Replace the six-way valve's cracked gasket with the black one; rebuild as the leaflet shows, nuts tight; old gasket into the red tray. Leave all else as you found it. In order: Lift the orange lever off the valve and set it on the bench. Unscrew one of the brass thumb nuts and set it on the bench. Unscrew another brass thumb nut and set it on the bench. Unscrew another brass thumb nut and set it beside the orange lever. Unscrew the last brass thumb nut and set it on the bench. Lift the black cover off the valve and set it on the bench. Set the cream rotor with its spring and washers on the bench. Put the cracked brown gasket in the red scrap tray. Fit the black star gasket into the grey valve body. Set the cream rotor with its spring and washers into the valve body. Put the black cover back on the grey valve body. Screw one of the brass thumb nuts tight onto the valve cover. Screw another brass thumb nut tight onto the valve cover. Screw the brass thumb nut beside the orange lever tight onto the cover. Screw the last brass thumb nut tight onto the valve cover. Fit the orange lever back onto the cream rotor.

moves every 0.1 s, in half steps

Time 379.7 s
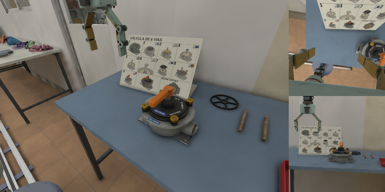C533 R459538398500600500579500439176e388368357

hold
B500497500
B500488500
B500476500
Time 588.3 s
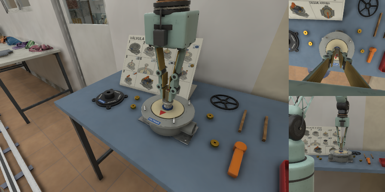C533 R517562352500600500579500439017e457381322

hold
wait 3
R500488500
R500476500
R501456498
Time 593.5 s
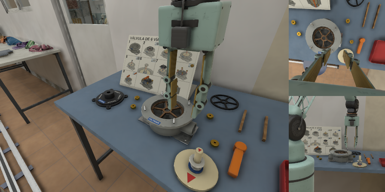C533 R524559332501600498579499439058e459378309

R475510602
R476516598
R480528582
R485536560
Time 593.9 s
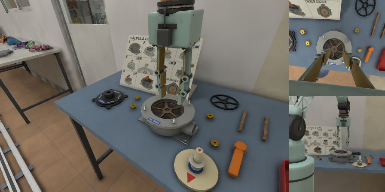C533 R519563352500600498579498439058e458381322

R492538534
R496530512
R500516500
hold
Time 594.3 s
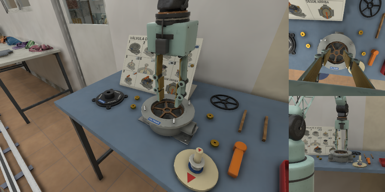C533 R519569355500600499579499439058e461385326

hold
hold
hold
R501512498500502500500
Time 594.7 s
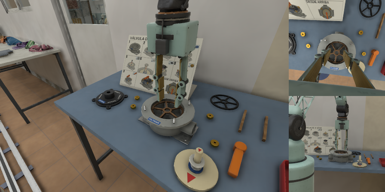C533 R519569355500600500579500439058e461385325

R501522498
R502532501
R500532500
R500526500
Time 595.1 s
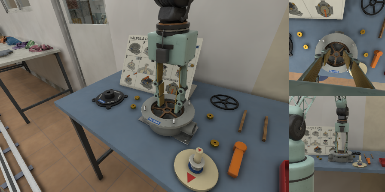C533 R519575355500600500579500439058e465389327

R500516500
R500506500
hold
hold
R500500500500500500482
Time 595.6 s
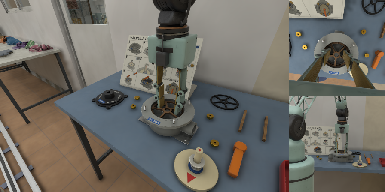C533 R519577355500600500579500439058e466390328

hold
hold
hold
hold
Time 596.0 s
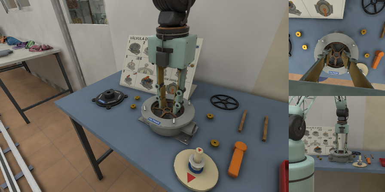C533 R519577355500600500579500439045e466390328

hold
hold
hold
hold
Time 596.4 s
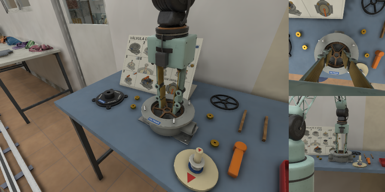C533 R519577355500600500579500438044e466390328

R500492500
R500486500500500500500
R500476500
R500466500
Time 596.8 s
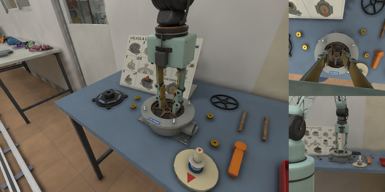C533 R519576355501600500579500438044e465389327

R503450499
R505434494
R519440481
R539470464
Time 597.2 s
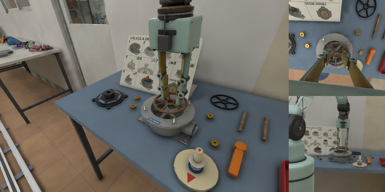C533 R522565352501600500579499438044e460383323

R559486443
R572496429
R577508425
R575510424
